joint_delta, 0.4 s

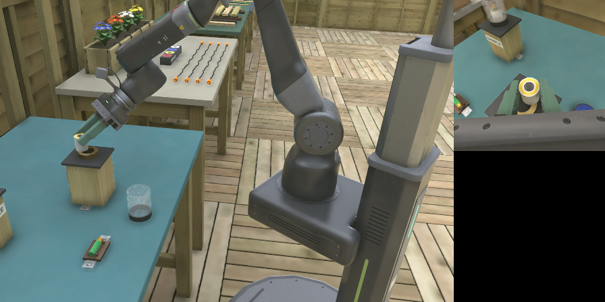R joints -31 35 90 78 34 78, 501 387 171, 25 78 -57, 95 -31 0, 28. Torso joints 416. Base. Camera -323 853 628, 54 -69 -48, -77 -63 4

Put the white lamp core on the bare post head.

R494502501499495501496 B500500500
